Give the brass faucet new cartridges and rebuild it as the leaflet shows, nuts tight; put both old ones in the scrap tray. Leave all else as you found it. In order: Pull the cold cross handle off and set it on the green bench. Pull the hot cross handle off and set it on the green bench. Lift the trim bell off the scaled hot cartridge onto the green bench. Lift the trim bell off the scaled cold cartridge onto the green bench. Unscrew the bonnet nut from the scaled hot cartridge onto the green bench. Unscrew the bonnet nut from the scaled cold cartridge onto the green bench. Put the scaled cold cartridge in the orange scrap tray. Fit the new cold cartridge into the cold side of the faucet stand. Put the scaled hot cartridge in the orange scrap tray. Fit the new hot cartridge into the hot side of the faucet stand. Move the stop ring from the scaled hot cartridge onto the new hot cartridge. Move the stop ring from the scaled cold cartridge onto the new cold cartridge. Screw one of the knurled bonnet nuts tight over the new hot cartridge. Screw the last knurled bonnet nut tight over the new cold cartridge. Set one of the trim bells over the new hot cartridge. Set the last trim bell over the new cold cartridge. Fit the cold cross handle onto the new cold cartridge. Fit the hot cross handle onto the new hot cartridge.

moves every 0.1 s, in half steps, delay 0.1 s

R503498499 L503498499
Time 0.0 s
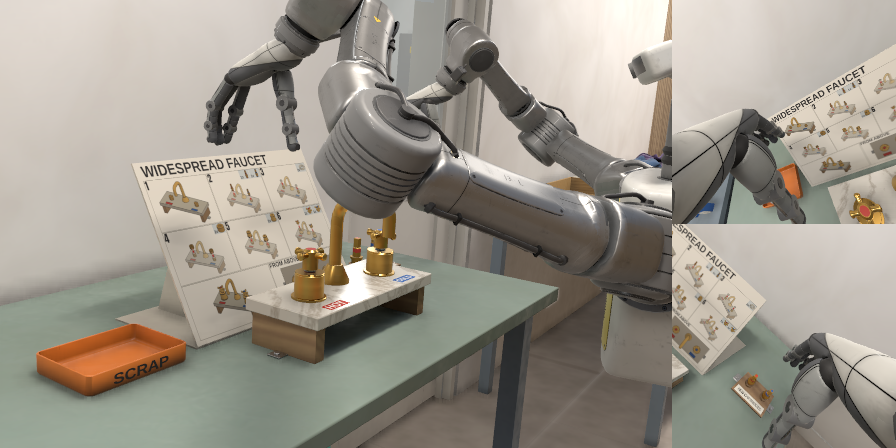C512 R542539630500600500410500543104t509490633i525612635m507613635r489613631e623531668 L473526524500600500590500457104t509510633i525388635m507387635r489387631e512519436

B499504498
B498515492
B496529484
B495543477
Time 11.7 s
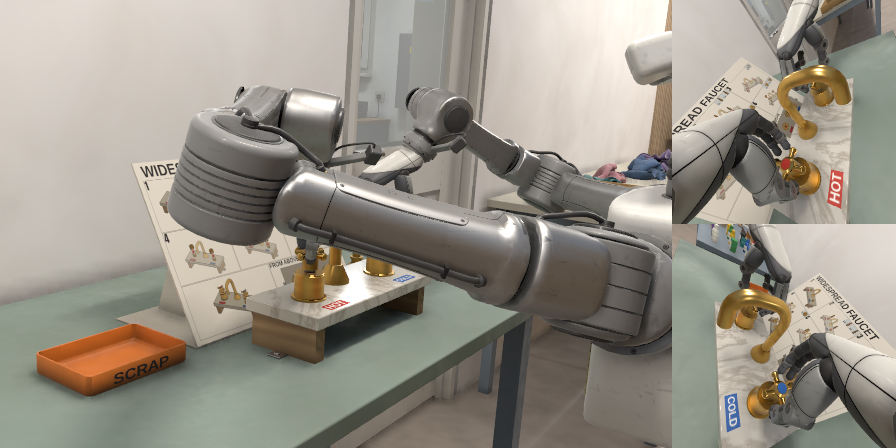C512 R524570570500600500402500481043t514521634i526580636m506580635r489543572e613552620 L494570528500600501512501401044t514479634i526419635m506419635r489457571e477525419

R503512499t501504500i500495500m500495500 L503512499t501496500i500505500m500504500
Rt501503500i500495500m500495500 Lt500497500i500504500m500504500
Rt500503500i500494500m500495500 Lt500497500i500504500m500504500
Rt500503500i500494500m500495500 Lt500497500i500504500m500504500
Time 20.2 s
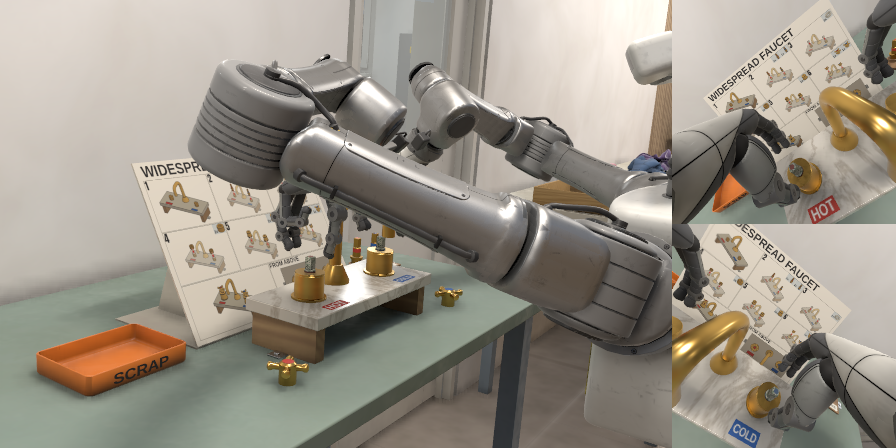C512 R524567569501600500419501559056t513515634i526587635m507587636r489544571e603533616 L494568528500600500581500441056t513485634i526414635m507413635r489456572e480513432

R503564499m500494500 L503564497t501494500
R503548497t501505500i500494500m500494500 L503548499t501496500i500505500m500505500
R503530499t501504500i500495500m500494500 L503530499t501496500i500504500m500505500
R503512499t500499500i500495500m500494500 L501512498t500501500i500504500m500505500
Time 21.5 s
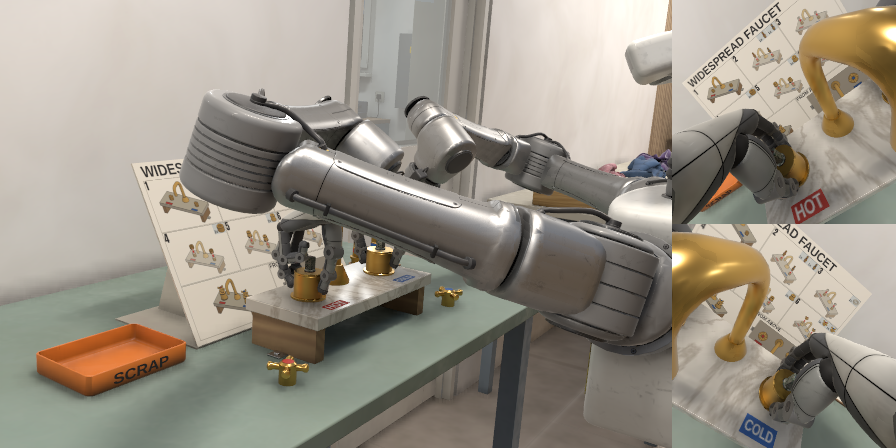C512 R524580569500600500419500559040t514522634i526578636m507578636r489544566e604541617 L494580528500600501581500441040t514478634i526422635m506422635r489456566e478520434

R503498499t500512498r500501497 Lt501482496m500508498r500499497
Rt500513497r500501497 Lt501482496r500499497
R503498497t500513498 Lt500482496
R503496497t500513498r500501498 Lt500482496r500499498
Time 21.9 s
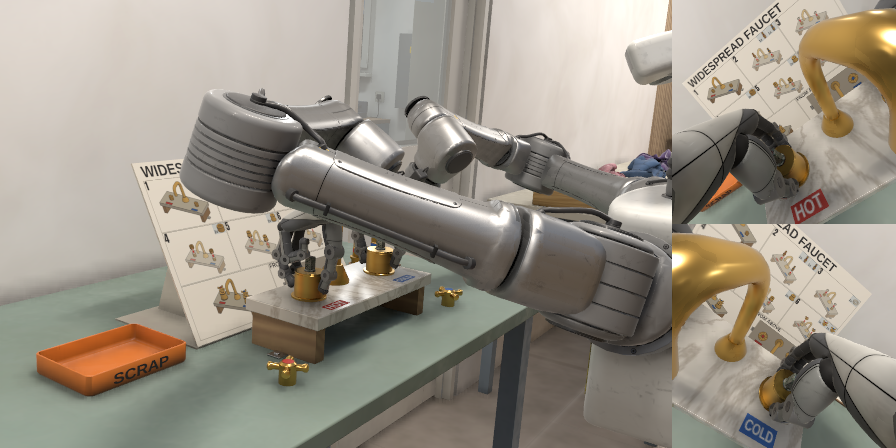C512 R524580569500600500419500559040t514522634i526578636m507578635r489545562e604541617 L494580528500600501581500441040t514478634i526422635m506422635r489455562e478520434

R503496497t500513498 Lt500483496
Rt500513498r500501499 Lt500483496r500498499
Rt500513498 Lt500483496
Rt500513498 Lt500482496
R503492499t500513497 L503492499t500482496
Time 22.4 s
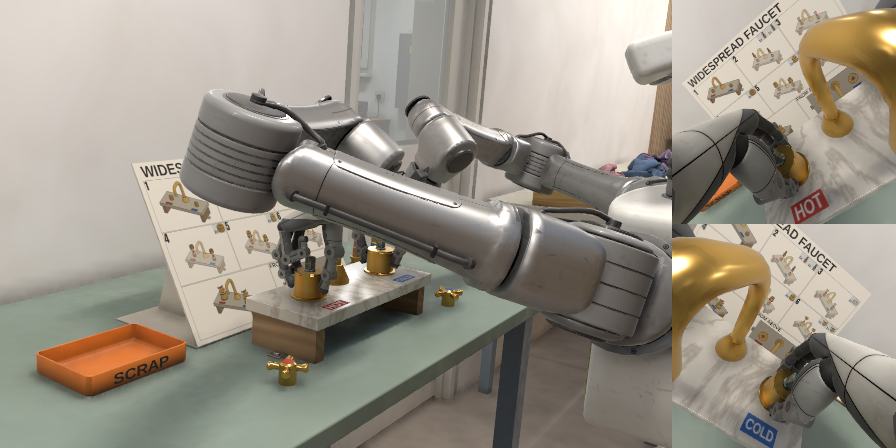C512 R524580569500600500419500559040t514522634i526578636m507578635r489546560e604541617 L494580528500600501581500441040t514478634i526422635m506422635r489453560e478520434

R503482499t500513497 L503482499t500482496
R503468499t500513498 L501470498t500483496
R503460499t500512498 L501462498t500483496
R503448499t500512498 L503448499t500483496
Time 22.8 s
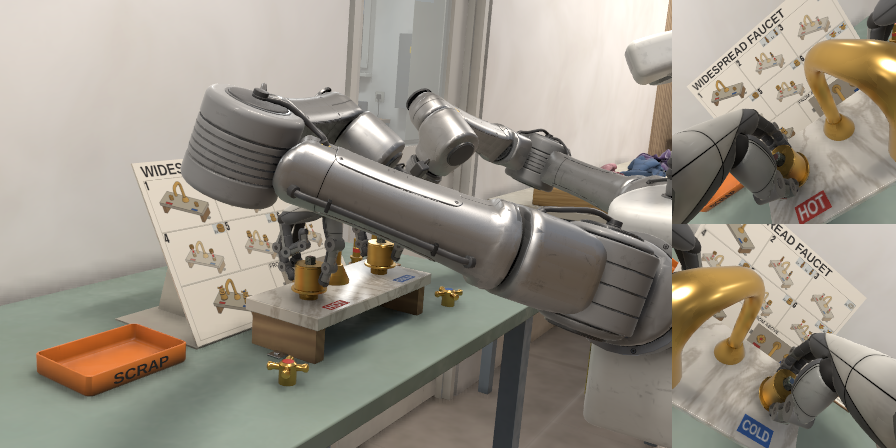C512 R524576569500600500419500559040t514522634i526578636m507578635r489546560e604539617 L494576528500600501581500441040t514478634i526422635m506422635r489453560e478519433

R503434499t500514497i499493498 L503434499t499483496
R503424499t500516497m500492498 L503426499t499482497
R503424499t500518496i499492498 L501426498t499482497
R508440507t500518496 L496440492t499482496
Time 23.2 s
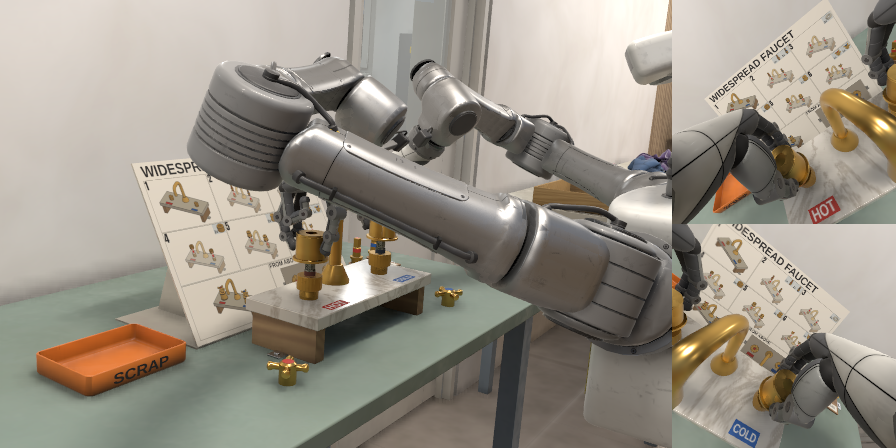C512 R524561569500600500419500559040t514522634i526578635m507578635r489546560e604530615 L494561528500600501581500441040t514478634i526422635m506422635r489453560e481512432

R517464520t500518496m500491497 L490462480t499482496
R529494535t500517496 L480490464t499482496
R540522546t499517496 L473516453t499483496e501512446
R549542556t499517497m500491498 L464540442t499483496
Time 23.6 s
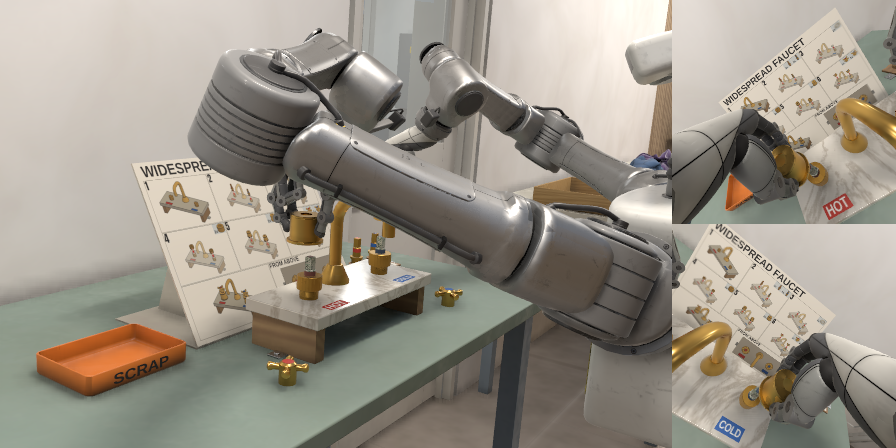C512 R528558574500600500419500559040t514522634i526577635m507578635r489546560e608528616 L491558523500600501580500441040t514478634i526422635m506422635r489453560e481511427

R555552564t499518497 L459554432t499482496
R559558572t499518497 L455562425t499482496
R561562572t499518496 L452562421t499482496
R561564572t499518496 L451564423t499483496
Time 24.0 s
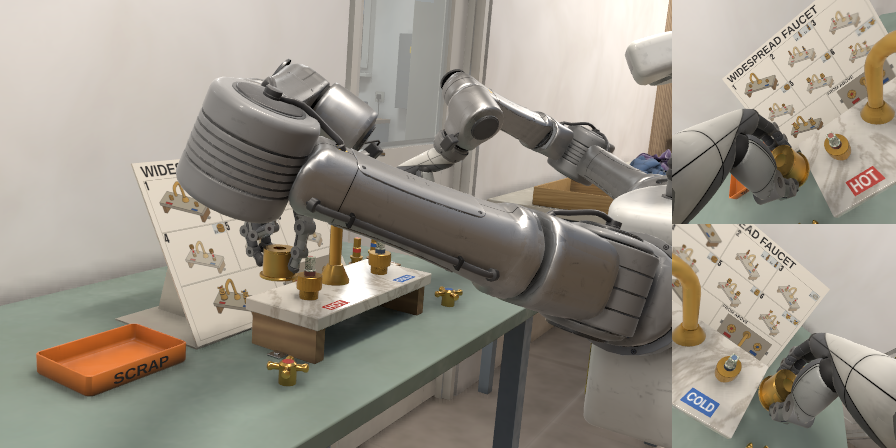C512 R539569588500600500419500559040t514522634i526577635m507578636r489546560e627535622 L482569509500600501580500441040t514478634i526422635m506422635r489453560e482517411

R559562572t499518496 L453564424t498483496
R559562572t499517496 L455566425t498482496
R558564569t499517496 L456566427t498482496
R551564558t499517496 L463566440t498482496e522516450
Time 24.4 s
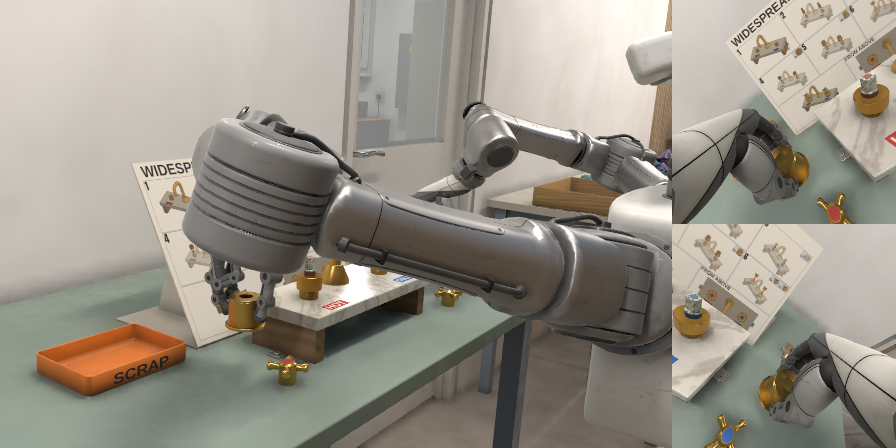C512 R551582603500600500419500559040t514522634i526578635m507578636r489546560e649540623 L472583494500600501580500441040t514478634i526422635m506422635r489453560e486524393

R537566541t499518496 L474564458t498483496
R522558524t499518496 L485556476t498483496
R509546511t499517496 L494544487t498483496
R503528503t499517496 L499528496t498482496
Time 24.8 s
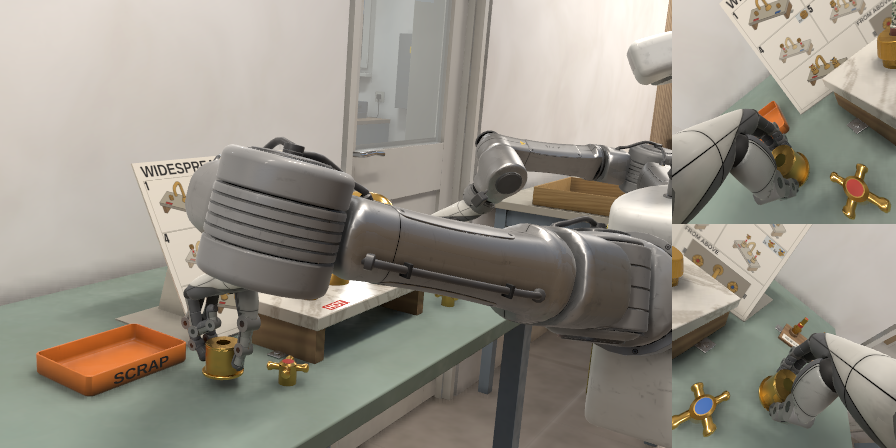C512 R558595611500600500419500559040t514522634i526578635m507578636r489546560e662542620 L467596486500600501580500441040t514478634i526422635m506422635r489453560e490527385

R503518499t499517496 L503518499t498482496
R501508496t499517496 Lt498483496
Rt498517496 L503500499t498483496
R501498498t498517496 Lt498482496
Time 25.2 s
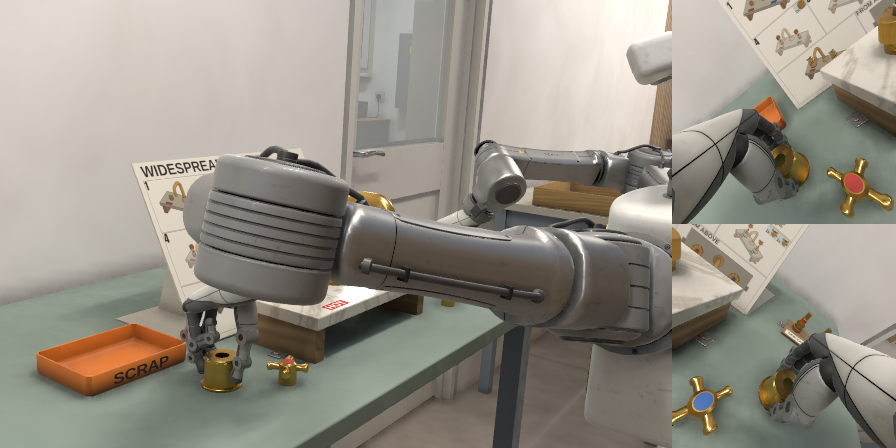C512 R558599610500600500419500559040t514522634i526577635m507578636r489546560e662544621 L467599486500600501581500441040t514478634i526422635m506422635r489453560e489529385

Rt498517496 Lt498482496
Rt498518496 Lt497482496
Rt498518496 Lt497483496
Rt499513498i500494499m500493498 Lt498487498i499507499m501506499
Rt499504500i500498500m500498500 Lt499496500i500502500m500502500
R503496499t500499500i500501500m500501500 Lt500501500i500499500m499500500
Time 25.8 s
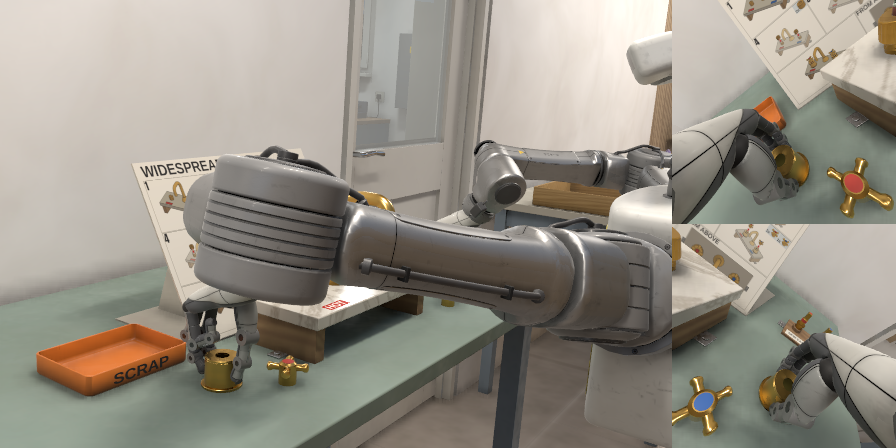C512 R558599611500600500419500559040t514522634i526577635m507578636r489546560e662544621 L467599486500600501581500441040t514478634i526422635m507422635r489453560e489529385

R503494499 L503496499m499499500
R503492499i499501500m500501500 L503494499i500499500
R501484498t500500499i500501500m500501500 L500484500t500501500i500499500m500499500
R501472498t500499500i500502500m500501500 L500472500i500499500m500499500
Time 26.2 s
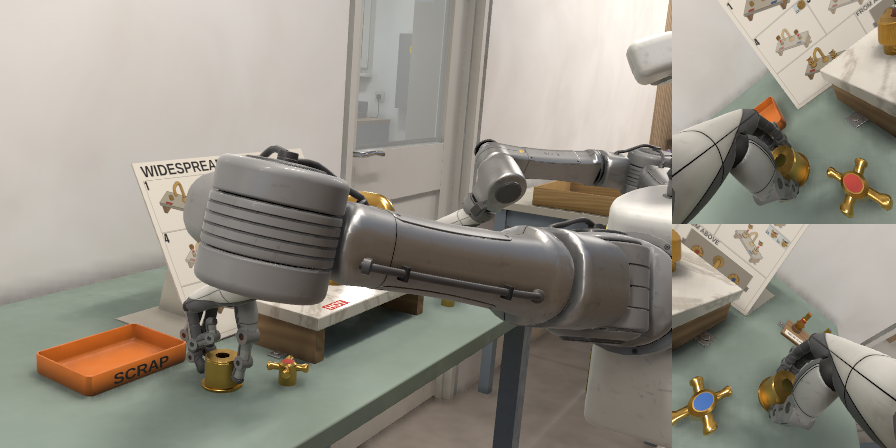C512 R558598611500600500419500559043t514520634i526579635m507580636r489546560e662543621 L467599486500600500581500441044t514480634i526421635m506421636r489453560e489528385

R500454500m500501500 L501454498i500499500
R501438498500502500500 L504438501500502500500
R494430487500510500500m500501500r500500501 L509430511500508500500i500499500m501499500r500502504
R481430473500518500500t500501500r500498505 L517430524500518500500r500501505
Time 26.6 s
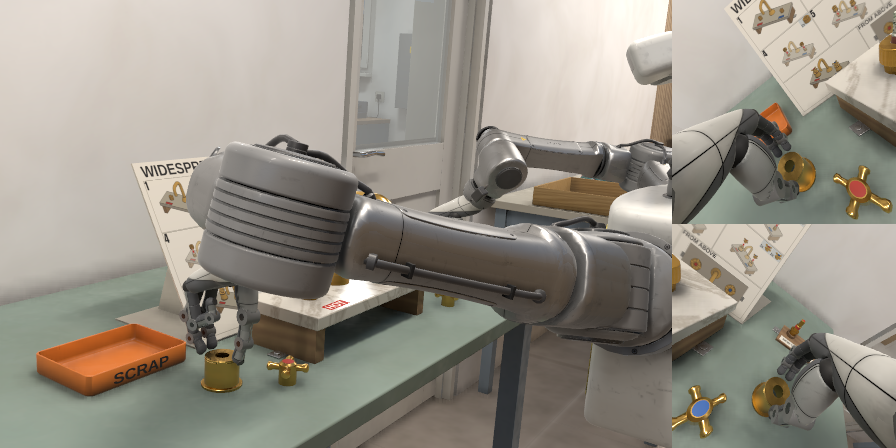C512 R558588610500600500420500560046t513519634i526581635m507581636r489546560e661540620 L467589487500600501580500440045t513481634i526420635m506420636r489453560e491525384

R463438452500528500500m500501499r500499506 L530438543500528500500t500499500i499499500r500501506
R451446438500534500500i500501500r500499506 L540446559500536500500m500499500r500501506
R445452430503538499500r500499506 L546452567500540500500e476488553
R445456430503540499500e351474494 L546456567500540500500r500502504
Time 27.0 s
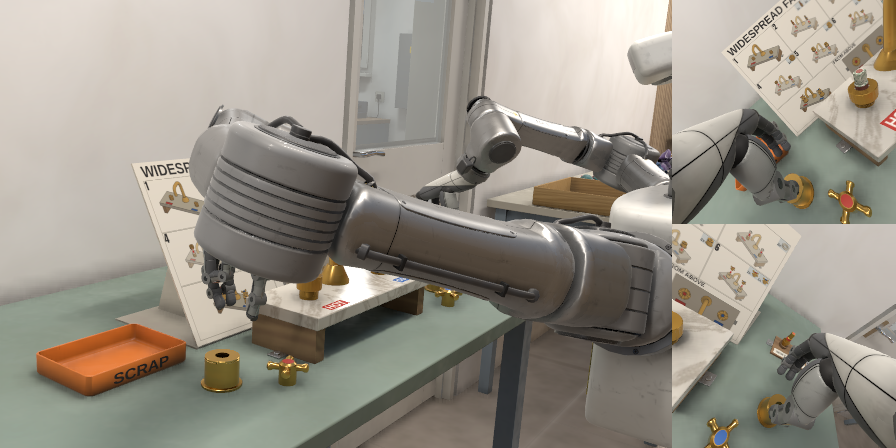C512 R551577602500600499431500573046t513519634i526581635m507582635r489545566e647539623 L472578495500600500568500427046t514480634i526419635m507419636r489455567e489524388

R447458428500540500500r500499503e363452481 L544458565500538500500
R449458431500540500500e371430465 L545460563503540499500
R449458431501540498500e379416452 L546458565503540499500
R447458430501540498500e389410441 L546458567502540501500
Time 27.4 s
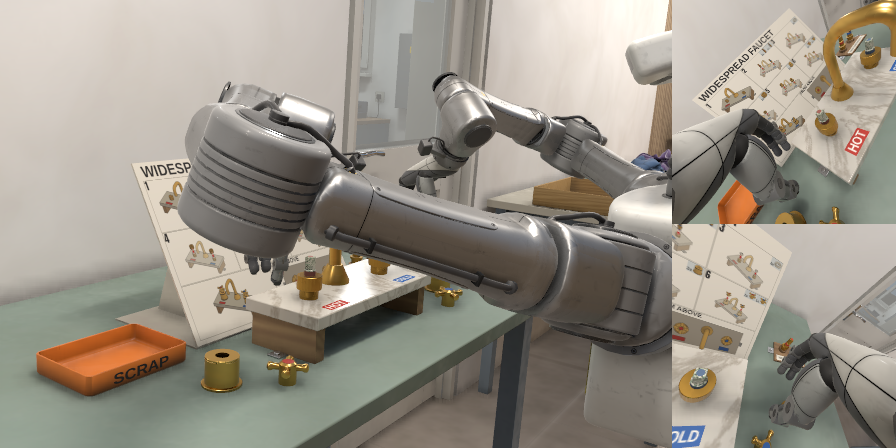C512 R540569589500600499454500589046t513519634i526582635m507582635r489543571e619529620 L481569508500600500545500411046t514480634i525419635m507418636r489457571e484522399

R449460431502536501500e399416434 L546462565500536500500
R451466436502532501500e413426432 L545468563501532498500
R461484445500526500500e431444440 L539484555503524499500
R469506459500518500500e448464452 L531506541502518501500
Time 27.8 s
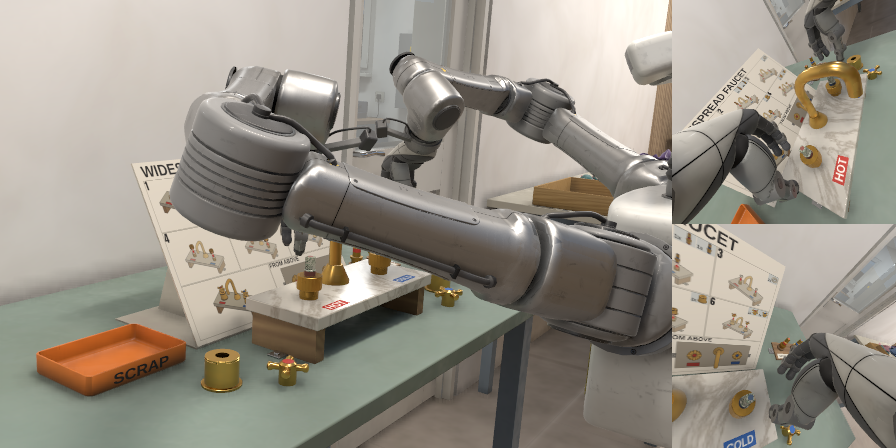C512 R529561575500600500479500598046t513519634i526582635m507582635r489543571e598512607 L490562522500600499520499402046t514480634i525419635m507418636r489457571e480521413

R483532476499510502500e470478469 L519534525502512501500
R495552490499506502500t500502500i500498500m500499500e483482480 L509554511t500498500i500502500m500502500
R501566498t501505500i500495500m500495500e490486486 L504566501500502500500t501495500i500505500m500506500
R502566501e488500492 L504566499
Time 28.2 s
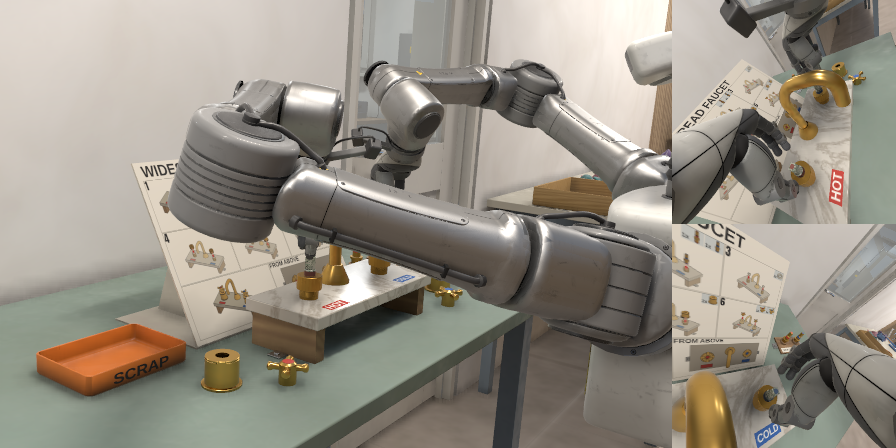C512 R524567569500600500489500599046t514520634i526581635m507582635r489543571e591505599 L494567528500600500511500401045t514480634i525419635m507419636r489457571e478524419

R504552499t501504500i500495500m500495500e488512498 L502552501t501496500i500505500m500506500
R504534499t501504500i500495500m500495500 L502534501t501496500i500505500m500506500
R504516501i500498500m499500500 L503516499t500501500i500501500m500501500
R503504499500500500500t500499500m500499500 Lt501487497i499505499m500505498r500500499
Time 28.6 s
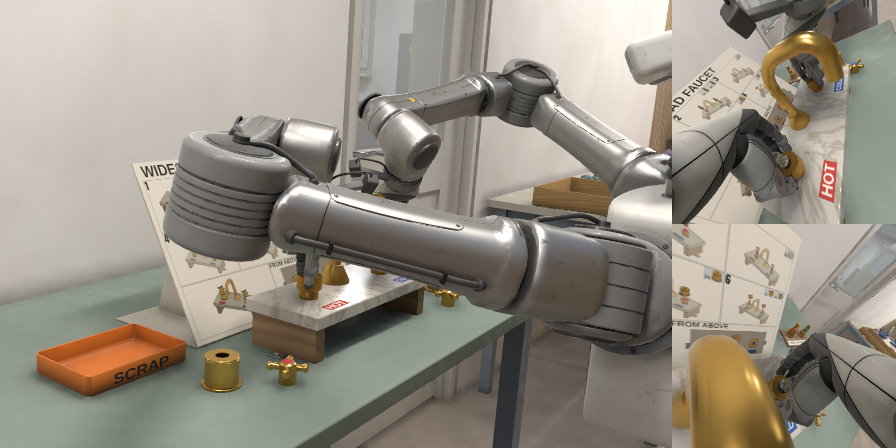C512 R524578569500600500490500599035t514525634i526576636m507576635r489543571e589506598 L494578528500600500511500401035t514476634i526425636m507426636r489457571e477529419

R503500499t501513497i499493498m500494498r500500499 Lt503473492i499512497m500512495r500500497
Rt502526492i498486496m500487495r500500497 Lt504464487i498518495m499517493
R503498499500494500500t503533489i497482495m499483494 L502498501500494500500t503466488m499517493r500500497
R503498499500458500500t503533488r500500497 L504498501500458500500t503465487i497519494m499519492r500500497
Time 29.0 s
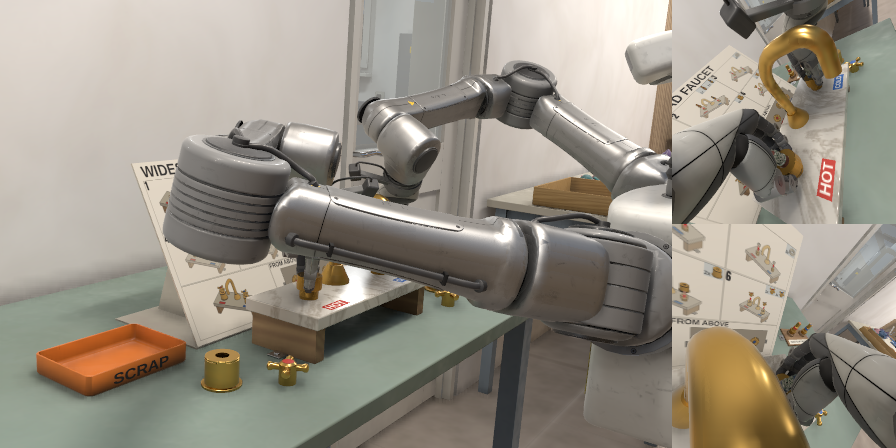C512 R524579569500600500490500599031t515527634i526575635m507575635r489543570e589506598 L494579528500600500511500401031t515473634i526425635m507426635r489457569e476529419

R502498501498418499500t503534488i497481495m499483494r500500497 L504498499500420500500t503465487m500518493r500500497
R504498501497394501500t503533487r500500497 L504498501499396502500t503465487r500500497
R504498501497386501500t503533487r500500497 L504498501497386501500t503465487r500499497
R504498501499384502500t503534487i498481494r500501497e604536557 L502498501499382502500t503465487r500499497
